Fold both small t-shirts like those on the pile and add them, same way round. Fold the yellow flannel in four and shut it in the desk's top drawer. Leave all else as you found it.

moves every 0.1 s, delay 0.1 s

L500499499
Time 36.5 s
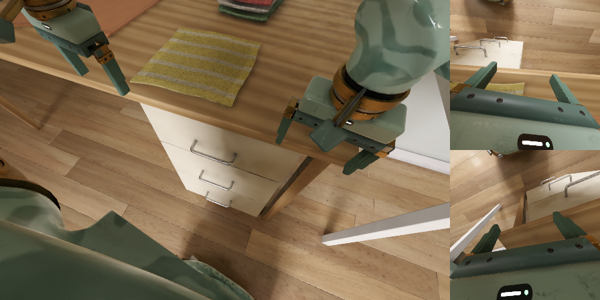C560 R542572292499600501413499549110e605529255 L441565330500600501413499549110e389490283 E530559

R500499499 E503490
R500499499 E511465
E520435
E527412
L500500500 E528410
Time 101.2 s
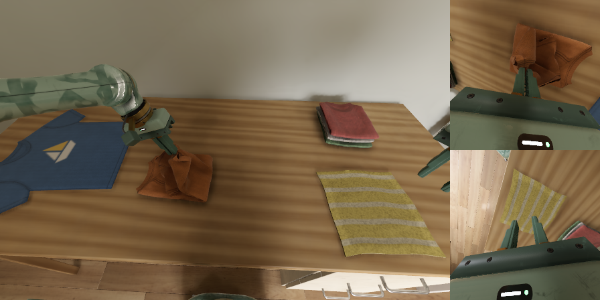C550 R606579299500600500441500581028e643532236 L467604336536593498407536509004e392539290 E503550

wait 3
L513491498500500501500
L527483497500500503500
L535482496500500505500
L535486496500500505500
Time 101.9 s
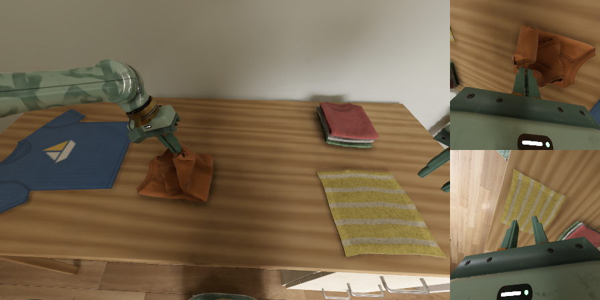C550 R606579299500600500441500581028e643532236 L473600335534594499407534509004e396536293 E503550

L535488496500500505500e531482518
L535490496501500505500e533484517
L536496495501500504500e535490516
L536502495500500504500
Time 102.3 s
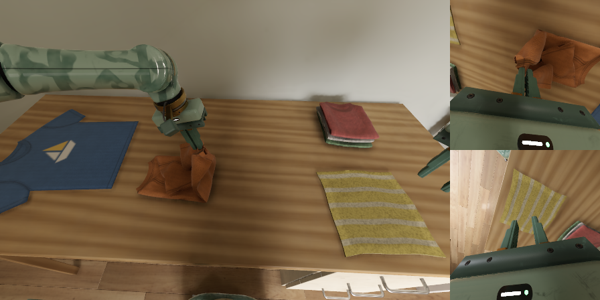C550 R606579299500600500441500581028e643532236 L488595333527596499404527509004e409529302 E503550

L535509496500500504500
L534514496501500504500
L533516496501500504500
L533518496501500504500
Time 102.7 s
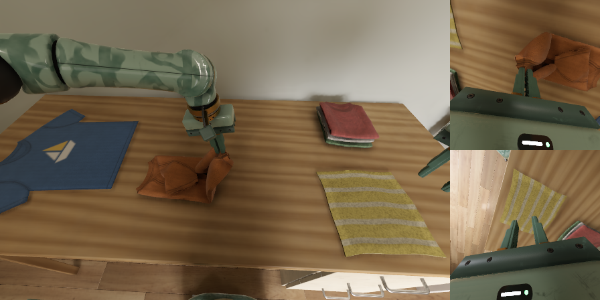C550 R606579299500600500441500581028e643532236 L504598332520598499403520509004e425529307 E503550

L531521497501500504500
L529523497501500505500
L527524497501500505500
L526526497500500504500
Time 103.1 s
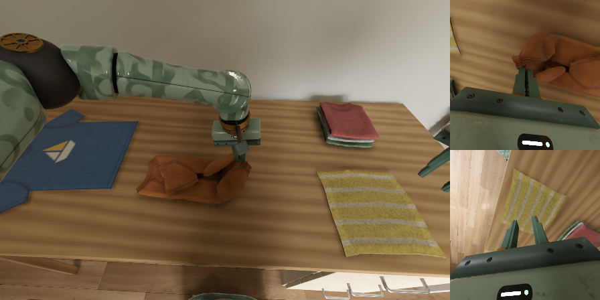C550 R606579299500600500441500581028e643532236 L516606330515599499401515509004e443533310 E503550

L524528497500500503500
L523530497501500504500
L522531498501500504500
L521531498501500504500
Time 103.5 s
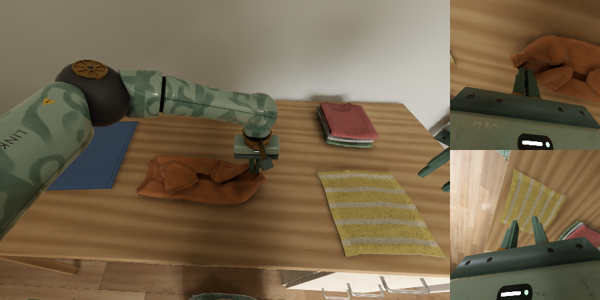C550 R606579299500600500441500581028e643532236 L528620329507600499401507509004e458541309 E503550

L519532498501500505500
L517531499501500504500
L511519500501500502500
hold
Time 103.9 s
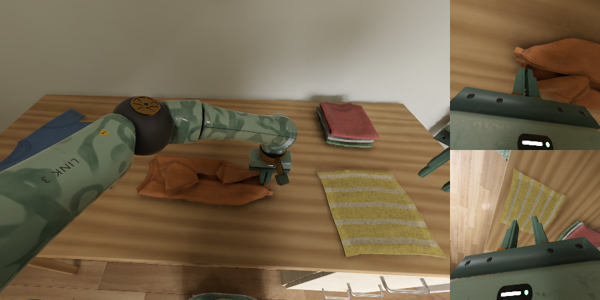C550 R606579299500600500441500581028e643532236 L537633328500600499400500509004e473552303 E503550

L499500500
hold
hold
hold
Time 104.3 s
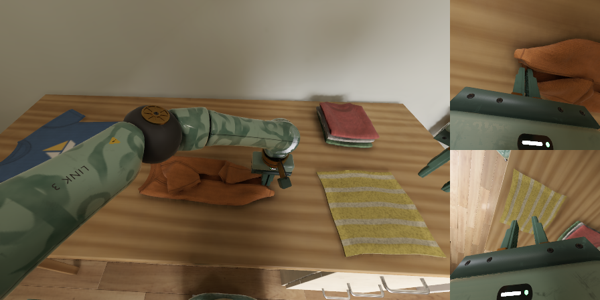C550 R606579299500600500441500581028e643532236 L538635328500600500400500509004e475553302 E503550

hold
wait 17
L500500500500500500530
hold
L500501499
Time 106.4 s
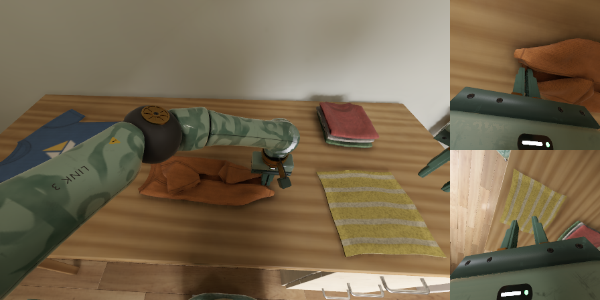C550 R606579299500600500441500581028e643532236 L538635328500600500400500509018e475553302 E503550

hold
L499501500
hold
hold
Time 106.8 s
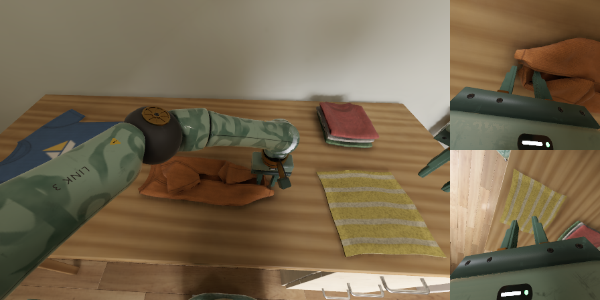C550 R606579299500600500441500581028e643532236 L538635328500600500400500509034e475553302 E503550

L500500499
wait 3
L496484501
L492470502
L489465503e485472510
